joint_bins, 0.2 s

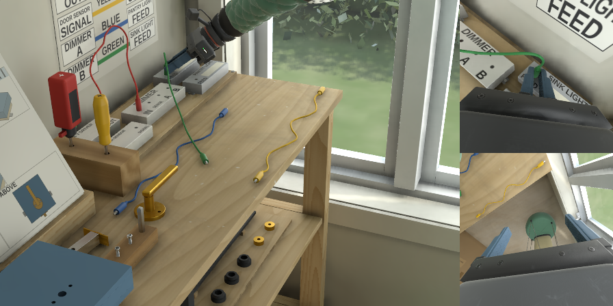R joints 127 19 -143 120 109 -42 76, 637 -70 341, 0 0 -100, 0 -100 0, 110. L joints 67 -2 -106 28 30 -68 -72, 1083 101 61, 56 61 -57, 74 -68 -1, 12. Torso joints 880. Camera -252 1356 795, 59 -65 -48, -75 -66 -2

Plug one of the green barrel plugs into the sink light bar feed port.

128 128 128 128 128 128 128 255 128 128 128 128 128 128 128 0 128
